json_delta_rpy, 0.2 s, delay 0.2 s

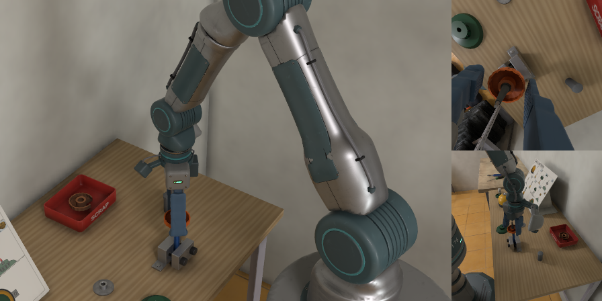R 482 -2 116, -1 0 -100, 79 -61 -1, 67. Base. Camera -382 804 1168, 54 -59 -60, -71 -70 5

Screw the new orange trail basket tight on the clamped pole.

{"arm": {"position": {"x": -1.7, "y": 10.3, "z": 0.8}, "rotation": {"roll": 0.2, "pitch": -0.3, "yaw": 18.9}}}
